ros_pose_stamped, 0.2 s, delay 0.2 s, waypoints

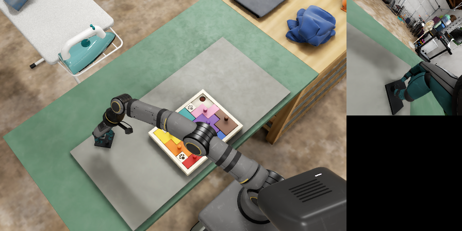R 624 256 57, 0 0 -100, 34 94 0, 14, tips 13 21 104, 13 58 105, 5 36 62. Base. Camera 5 401 1323, 36 -29 -89, -67 -75 -3
pose: {position: {x: 0.6244, y: 0.2557, z: 0.0572}, orientation: {x: -0.174, y: -0.985, z: 0.001, w: 0.001}}
gripper: {position: 0.0137}
thumb: {thumb_x: 0.0129, thumb_y: 0.0208, thumb_z: 0.1044}
index: {index_x: 0.0130, index_y: 0.0580, index_z: 0.1055}
middle: {middle_x: 0.0048, middle_y: 0.0364, middle_z: 0.0618}
base: {forward: 0.0000, left: 0.0000, turn_left: 0.000}

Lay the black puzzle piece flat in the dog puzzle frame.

pose: {position: {x: 0.6241, y: 0.2554, z: 0.0506}, orientation: {x: -0.174, y: -0.985, z: 0.001, w: 0.000}}
gripper: {position: 0.0141}
thumb: {thumb_x: 0.0128, thumb_y: 0.0204, thumb_z: 0.1044}
index: {index_x: 0.0125, index_y: 0.0581, index_z: 0.1054}
middle: {middle_x: 0.0057, middle_y: 0.0370, middle_z: 0.0619}
base: {forward: 0.0000, left: 0.0011, turn_left: 0.000}
